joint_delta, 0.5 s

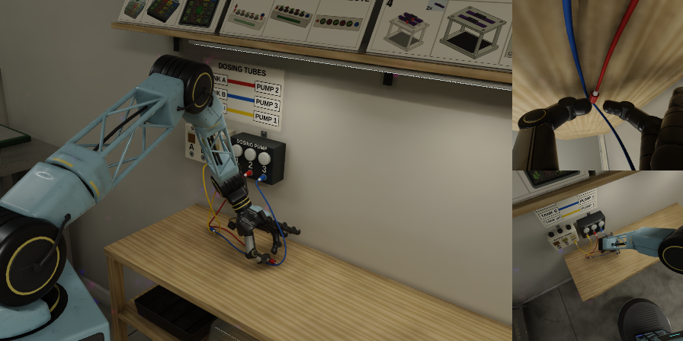R joints -24 62 7 83 -59 50 58, 809 229 843, 30 -50 -82, 94 30 16, 17, tips 0 -22 158, 30 124 158, 0 19 160, -30 122 159. Torso joints 585. Base. Camera -17 -726 1632, 57 73 -37, 80 -60 5

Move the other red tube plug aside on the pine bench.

R501510497495500491507501t500500500i500501499m500501500r500502498 B500500500
